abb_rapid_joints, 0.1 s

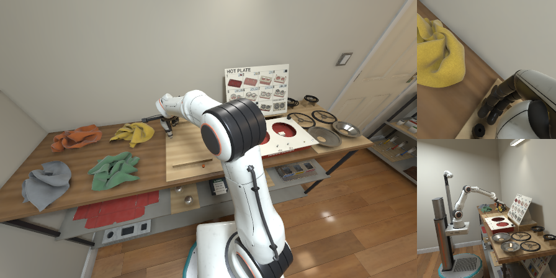R joints -29 24 92 -23 33 14, 675 335 40, -1 -1 -100, 95 30 -1, 36, tips 21 38 176, 33 95 178, 9 95 178, -14 57 94, -30 55 85. Torso joints 432. Base. Head -5 45. Camera 23 151 621, 70 -6 -71, -9 -100 0
MoveAbsJ [-29.1,24.1,92.1,-23.3,33.2,13.6], vmax, fine, tool0;
g_MoveTo 35.9;
Set_thumb [21.0,37.7,176.3];
Set_index [33.5,95.1,177.9];
Set_middle [9.4,94.7,178.2];
Set_ring [-13.9,57.4,93.5];
Set_little [-30.1,55.4,84.7];
Set_torso [432.4];
Set_base [0.0,0.0,0.0];
Set_head [-5.0,45.1];

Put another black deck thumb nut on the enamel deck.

MoveAbsJ [-29.1,24.8,93.1,-23.8,30.9,15.5], vmax, fine, tool0;
g_MoveTo 35.4;
Set_thumb [20.8,38.0,176.2];
Set_middle [9.4,94.6,178.3];
Set_ring [-14.0,57.4,93.5];
Set_little [-29.7,55.4,84.9];
Set_head [-5.0,44.9];
